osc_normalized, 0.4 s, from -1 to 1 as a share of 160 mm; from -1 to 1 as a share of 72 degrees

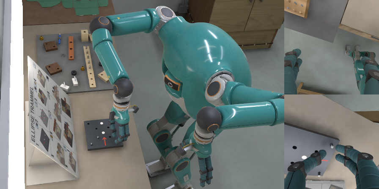R 472 139 48, 15 20 -97, -16 97 17, 19, tips 0 -20 147, 12 16 147, -12 16 147. L 353 463 238, 0 0 -100, 0 -100 0, 126, tips 0 75 145, 12 -74 147, -12 -74 147. Base. Camera 929 986 1339, -37 -57 -73, -89 46 9

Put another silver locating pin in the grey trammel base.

[-0.050, -0.400, 0.144, -0.007, -0.003, 0.000, 0.74, 0.000, 0.015, -0.003, 0.000, 0.000, 0.000, 0.000, 0.000, 0.000, 0.000, 0.000, 0.000, 0.000, 0.000, 0.000, -1.00, 0.000, 0.000, 0.000, 0.000, 0.000, 0.000, 0.000, 0.000, 0.000, 0.000, 0.000, 0.000]
